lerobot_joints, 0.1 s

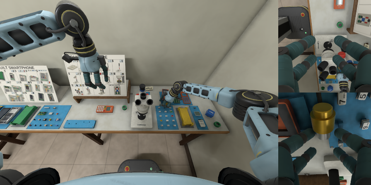R joints 76 39 -108 70 -74 50 32, 543 -189 834, 5 32 -95, -99 14 0, 29, tips 18 -22 131, 19 23 131, -19 23 131, -19 -23 131. L joints 117 47 -95 108 -68 98 59, 423 167 1179, 0 0 -100, 100 -4 0, 28, tips 19 22 131, 19 -22 131, -19 -22 131, -19 22 131. Torso joints 765. Base. Head 0 50. Camera 131 0 1460, 64 0 -77, 0 -100 0
{"right_j1.pos": 76.1, "right_j2.pos": 38.6, "right_j3.pos": -107.6, "right_j4.pos": 70.4, "right_j5.pos": -74.0, "right_j6.pos": 49.9, "right_j7.pos": 31.9, "right_grip.pos": 26, "right_thumb_x.pos": 18.3, "right_thumb_y.pos": -22.5, "right_thumb_z.pos": 131.4, "right_index_x.pos": 18.6, "right_index_y.pos": 22.9, "right_index_z.pos": 131.1, "right_middle_x.pos": -18.6, "right_middle_y.pos": 23.0, "right_middle_z.pos": 131.1, "right_ring_x.pos": -18.6, "right_ring_y.pos": -22.7, "right_ring_z.pos": 131.4, "left_j1.pos": 117.2, "left_j2.pos": 47.3, "left_j3.pos": -95.1, "left_j4.pos": 108.2, "left_j5.pos": -67.7, "left_j6.pos": 98.4, "left_j7.pos": 59.2, "left_grip.pos": 25, "left_thumb_x.pos": 19.0, "left_thumb_y.pos": 22.2, "left_thumb_z.pos": 131.1, "left_index_x.pos": 18.6, "left_index_y.pos": -22.0, "left_index_z.pos": 131.4, "left_middle_x.pos": -18.6, "left_middle_y.pos": -21.7, "left_middle_z.pos": 131.1, "left_ring_x.pos": -18.6, "left_ring_y.pos": 22.0, "left_ring_z.pos": 131.0, "t1.pos": 764.7, "forward.pos": 0.0, "left.pos": 0.0, "turn_left.pos": 0.0, "pan.pos": -0.1, "tilt.pos": 49.9}

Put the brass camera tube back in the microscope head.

{"right_j1.pos": 76.1, "right_j2.pos": 38.6, "right_j3.pos": -107.6, "right_j4.pos": 70.5, "right_j5.pos": -74.0, "right_j6.pos": 49.9, "right_j7.pos": 31.9, "right_grip.pos": 18, "right_thumb_x.pos": 18.2, "right_thumb_y.pos": -16.7, "right_thumb_z.pos": 131.4, "right_index_x.pos": 18.6, "right_index_y.pos": 18.0, "right_index_z.pos": 131.1, "right_middle_x.pos": -18.6, "right_middle_y.pos": 18.1, "right_middle_z.pos": 131.1, "right_ring_x.pos": -18.6, "right_ring_y.pos": -16.8, "right_ring_z.pos": 131.4, "left_j1.pos": 117.2, "left_j2.pos": 47.3, "left_j3.pos": -95.1, "left_j4.pos": 108.2, "left_j5.pos": -67.7, "left_j6.pos": 98.4, "left_j7.pos": 59.2, "left_grip.pos": 25, "left_thumb_x.pos": 19.0, "left_thumb_y.pos": 23.0, "left_thumb_z.pos": 130.9, "left_index_x.pos": 18.6, "left_index_y.pos": -21.8, "left_index_z.pos": 131.4, "left_middle_x.pos": -18.6, "left_middle_y.pos": -22.2, "left_middle_z.pos": 131.4, "left_ring_x.pos": -18.6, "left_ring_y.pos": 22.5, "left_ring_z.pos": 131.3, "t1.pos": 764.7, "forward.pos": 0.2, "left.pos": 0.2, "turn_left.pos": 0.0, "pan.pos": -0.2, "tilt.pos": 49.9}
